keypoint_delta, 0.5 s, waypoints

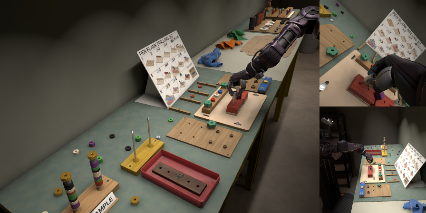R 297 493 921, -4 100 3, -84 -5 54, 9, tips 13 29 103, 20 51 105, 4 50 104, -8 36 47, -19 35 43. Base. Camera 588, -2 51 86, 100 5 0

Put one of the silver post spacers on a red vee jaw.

R499529503493500499509501489t499509497i499494498m501495498r500500500l500500500 B500500500
